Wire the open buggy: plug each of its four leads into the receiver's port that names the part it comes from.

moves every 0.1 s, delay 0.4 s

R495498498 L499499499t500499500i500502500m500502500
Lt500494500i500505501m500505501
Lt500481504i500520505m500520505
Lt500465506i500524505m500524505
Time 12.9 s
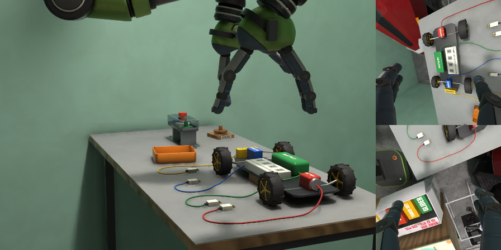C510 R536527461500600500600500508126t500425646i512574647m488574647e476441439 L543527536548588504412548493126t500575645i512426647m488426647e445481528

Lt500465504i500524504m500524504
Lt500465500i500524502m500522502
Lt500475497i500524500m500517500
Lt500481495i500524499m500513499
Li500524497m500509498
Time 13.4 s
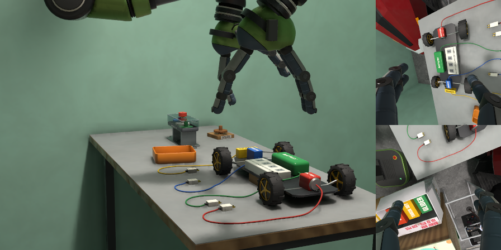C510 R536527461500600500600500508126t500425646i512574647m488574647e476441439 L543527536548588504412548493111t500564648i512436649m488436649e445481528

Li500523494m500508497
Li500523493m500507497
Li500522491m500507496
Li500521490
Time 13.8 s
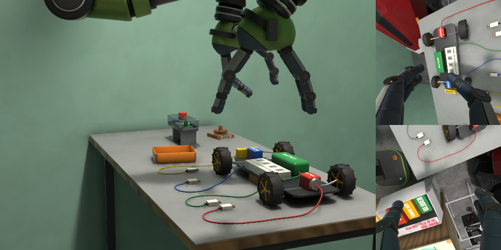C510 R536527461500600500600500508126t500425646i512574647m488574647e476441439 L543527536548588504412548493044t500525649i512465652m488462652e445481528

Li500520488
Li500515489m500501500
Li500510490
Li500508491
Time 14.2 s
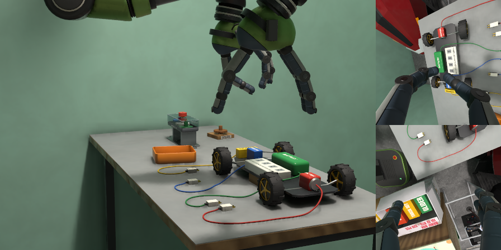C510 R536527461500600500600500508126t500425646i512574647m488574647e476441439 L543527536548588504412548493016t500517646i512496645m488473648e445481528

L498498499i500507491
Li500507491
Li500506491
Li500506491
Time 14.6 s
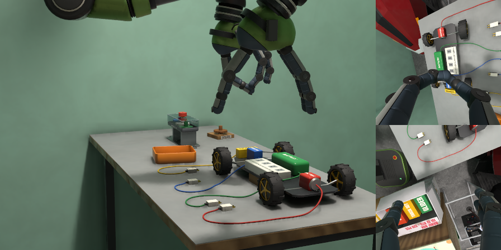C510 R536527461500600500600500508126t500425646i512574647m488574647e476441439 L543527536548588504412548493008t500518646i512512635m488475647e445481528

Li500505491
L498499500i500505491
Li500505491
R496498499 L497499500500499499500i500504491
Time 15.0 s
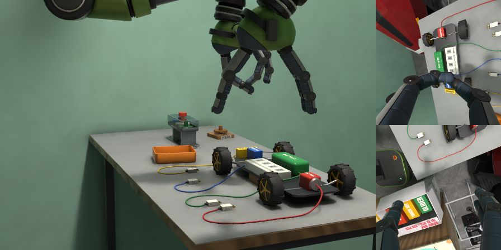C510 R536527461500600500600500508126t500425646i512574647m488574647e476441439 L543527536548588504412548493006t500519646i512516628m488475647e445481528

R497497499 L494499501498497497500i500504491
R498496499500500499500e499500499 L490499502497494495500i500504491
R503492500501500497500 L485500503494490493500i500504491
R508487502501500495500 L481501505492487491500i500503491
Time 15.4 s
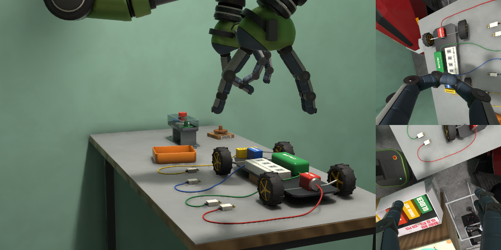C510 R536527461500600500600500508126t500425646i512574647m488574647e476441439 L543527536548588504412548493005t500519646i512518622m488475647e445481528

R515481504502500493500e499499499 L478503506490485489500i500502491
R520476505503500491500 L476504507489485488500i500501492
R525470506504501489500 L474505506488485488500i500500492
R528466507504501487500 L474505505487485488500i500500493
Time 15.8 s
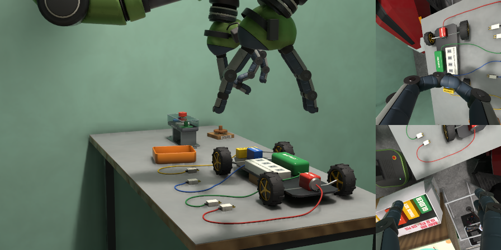C510 R537526461501600500600499508126t500425646i512574647m488574647e476441439 L540527536551586504415551487004t500519646i512520615m488476647e441485529

R530462507504501486500 L474506504486485489500i500499493
R530460507504501486500 L475506503486485489500
R530459507504501486500 L475505502486486489500i500500497
R528459507504501486500 L475504502487485488500
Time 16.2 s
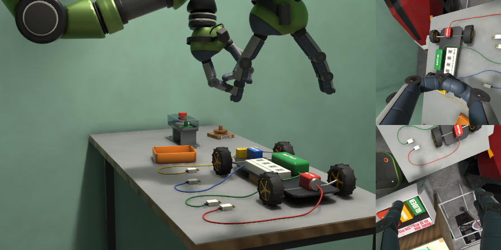C510 R545520463510599503599490507126t500425646i512574647m488574647e476441439 L533528539561579504426559466002t500517646i512522605m488476647e428494530

R524461506504500487500 L475503501487485488500
R521463504503500488500 L475502501486485489500
R517468503503500490500 L475501500486485489500
R514473502503501492500 L475500499486485489500
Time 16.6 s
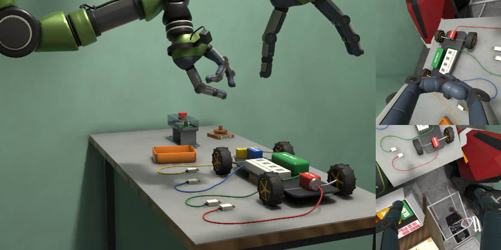C510 R556507466525596507596474505126t500425646i512574647m488574647e476441439 L525530540570571503442560445002t500517646i512521598m488476647e414500530

R510479502502501494500 L475499498487485489500
R506485501501500495500 L475497498487485490500
R502491500 L474496498487484490500
L473495497487484490500
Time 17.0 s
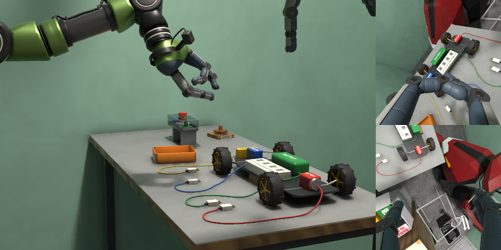C510 R565495468539592510592461504126t500425646i512574647m488574647e476440439 L517531541578562505460556427002t500517646i512522598m488476647e399505528

L472494496488484490500
L472492496489485491500
L475492496490487492500
L480493497492490494500
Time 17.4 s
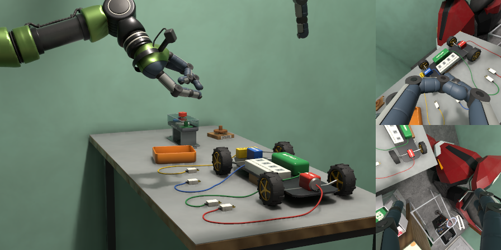C510 R568489469544589512590456503126t500425646i512574647m488574647e476439439 L511530541583555510478548415002t500517646i512522598m488476647e385506524

L488495498495493496500
L494497499
hold
hold
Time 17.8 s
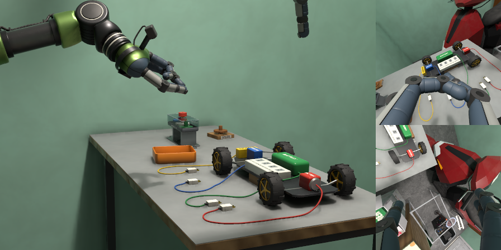C510 R569489469544589512589455503126t500425646i512574647m488574647e476439439 L501528540586548519501535406002t500517646i512522598m488476647e370506520

hold
R498499499
hold
hold
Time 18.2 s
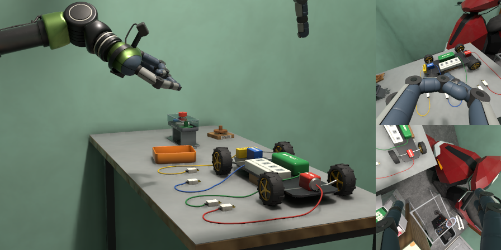C510 R569489469544589512589455503126t500425646i512574647m488574647e476439439 L498527540586546522508531405002t500517646i512522598m488476647e366505518

R498502499 L499503499
R498508499e501504500 L499509499e502508501
R498516499e501513500 L499516499e502517501
R498524499e501521500 L499523500e502525501
